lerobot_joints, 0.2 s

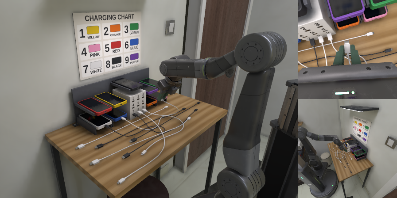R joints 71 11 91 -2 48 4, 154 -483 954, 14 -48 -87, -96 -28 0, 15. Torso joints 258. Camera 550 414 1384, -31 -86 -41, -94 34 2
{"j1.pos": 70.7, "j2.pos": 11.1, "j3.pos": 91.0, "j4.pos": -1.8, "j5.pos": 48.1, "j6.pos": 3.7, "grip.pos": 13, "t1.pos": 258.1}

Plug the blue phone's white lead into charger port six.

{"j1.pos": 68.2, "j2.pos": 11.2, "j3.pos": 90.9, "j4.pos": 1.8, "j5.pos": 48.1, "j6.pos": -3.4, "grip.pos": 0, "t1.pos": 258.0}
